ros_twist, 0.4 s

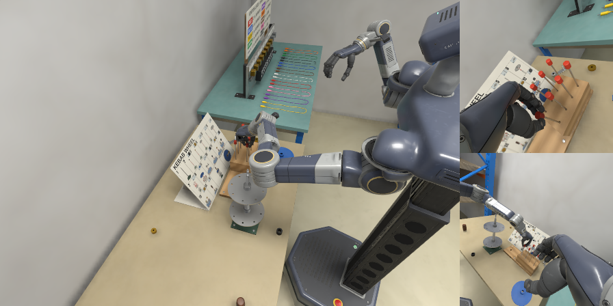R 332 -292 1232, 0 42 -91, 79 55 26, 50, tips 15 14 124, 21 80 125, 4 79 126, -12 80 122, -28 82 109. L 602 -5 939, 0 0 -100, -97 26 0, 10, tips 15 -30 125, 24 -53 126, 6 -56 126, -10 -40 66, -21 -39 59. Base. Camera 165 760 1753, 41 -58 -71, -84 -55 -4

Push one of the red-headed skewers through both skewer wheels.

right_twist: {linear: {x: 0.000, y: 0.000, z: 0.000}, angular: {x: 0.00, y: 0.00, z: 0.00}}
right_gripper: {position: 0.050}
right_thumb: {thumb_x: 0.000, thumb_y: 0.000, thumb_z: 0.000}
right_index: {index_x: 0.000, index_y: 0.000, index_z: 0.000}
right_middle: {middle_x: 0.000, middle_y: 0.000, middle_z: 0.000}
right_ring: {ring_x: 0.000, ring_y: 0.000, ring_z: 0.000}
right_little: {little_x: 0.000, little_y: 0.000, little_z: 0.000}
left_twist: {linear: {x: -0.001, y: -0.001, z: 0.019}, angular: {x: 0.00, y: 0.00, z: 0.00}}
left_gripper: {position: 0.000}
left_thumb: {thumb_x: 0.002, thumb_y: -0.028, thumb_z: -0.009}
left_index: {index_x: -0.003, index_y: 0.006, index_z: -0.005}
left_middle: {middle_x: 0.000, middle_y: 0.008, middle_z: -0.007}
left_ring: {ring_x: 0.000, ring_y: 0.000, ring_z: -0.010}
left_little: {little_x: 0.001, little_y: 0.000, little_z: -0.006}
cmd_vel: {linear: {x: 0.000, y: 0.000}, angular: {z: 0.000}}
